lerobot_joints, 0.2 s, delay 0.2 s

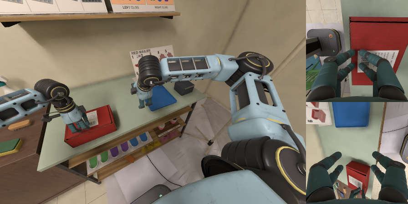R joints 109 55 -97 126 -104 81 74, 485 -153 210, 50 -1 -87, -87 2 -50, 69, tips 19 -43 131, 19 43 131, -19 43 131, -19 -43 131. L joints 100 30 -103 85 -82 84 52, 523 139 113, 0 1 -100, 100 -3 0, 8, tips 19 12 131, 19 -12 131, -19 -12 131, -19 12 131. Torso joints 652. Base. Head -29 45. Camera 127 -20 548, 62 -36 -70, -48 -87 1
{"right_j1.pos": 108.9, "right_j2.pos": 54.9, "right_j3.pos": -96.6, "right_j4.pos": 125.7, "right_j5.pos": -104.4, "right_j6.pos": 81.2, "right_j7.pos": 74.0, "right_grip.pos": 62, "right_thumb_x.pos": 18.6, "right_thumb_y.pos": -42.6, "right_thumb_z.pos": 130.9, "right_index_x.pos": 18.6, "right_index_y.pos": 42.7, "right_index_z.pos": 131.0, "right_middle_x.pos": -18.6, "right_middle_y.pos": 43.3, "right_middle_z.pos": 131.3, "right_ring_x.pos": -18.6, "right_ring_y.pos": -43.1, "right_ring_z.pos": 131.2, "left_j1.pos": 99.7, "left_j2.pos": 30.0, "left_j3.pos": -102.6, "left_j4.pos": 85.4, "left_j5.pos": -81.8, "left_j6.pos": 83.9, "left_j7.pos": 52.4, "left_grip.pos": 7, "left_thumb_x.pos": 18.6, "left_thumb_y.pos": 12.4, "left_thumb_z.pos": 131.3, "left_index_x.pos": 18.6, "left_index_y.pos": -11.9, "left_index_z.pos": 131.2, "left_middle_x.pos": -18.6, "left_middle_y.pos": -12.1, "left_middle_z.pos": 131.1, "left_ring_x.pos": -18.6, "left_ring_y.pos": 12.3, "left_ring_z.pos": 131.3, "t1.pos": 651.8, "forward.pos": 0.0, "left.pos": 0.0, "turn_left.pos": 0.0, "pan.pos": -29.0, "tilt.pos": 44.5}

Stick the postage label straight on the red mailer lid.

{"right_j1.pos": 109.0, "right_j2.pos": 54.7, "right_j3.pos": -96.6, "right_j4.pos": 125.4, "right_j5.pos": -104.3, "right_j6.pos": 81.5, "right_j7.pos": 74.0, "right_grip.pos": 62, "right_thumb_x.pos": 18.6, "right_thumb_y.pos": -42.7, "right_thumb_z.pos": 130.9, "right_index_x.pos": 18.6, "right_index_y.pos": 43.5, "right_index_z.pos": 130.9, "right_middle_x.pos": -18.6, "right_middle_y.pos": 43.5, "right_middle_z.pos": 131.1, "right_ring_x.pos": -18.6, "right_ring_y.pos": -42.7, "right_ring_z.pos": 130.8, "left_j1.pos": 97.5, "left_j2.pos": 29.7, "left_j3.pos": -103.5, "left_j4.pos": 85.4, "left_j5.pos": -83.5, "left_j6.pos": 81.4, "left_j7.pos": 52.7, "left_grip.pos": 7, "left_thumb_x.pos": 18.6, "left_thumb_y.pos": 12.4, "left_thumb_z.pos": 131.3, "left_index_x.pos": 18.6, "left_index_y.pos": -11.9, "left_index_z.pos": 131.5, "left_middle_x.pos": -18.6, "left_middle_y.pos": -12.1, "left_middle_z.pos": 131.2, "left_ring_x.pos": -18.6, "left_ring_y.pos": 11.7, "left_ring_z.pos": 131.6, "t1.pos": 651.8, "forward.pos": 0.2, "left.pos": 0.1, "turn_left.pos": 0.0, "pan.pos": -28.8, "tilt.pos": 44.6}
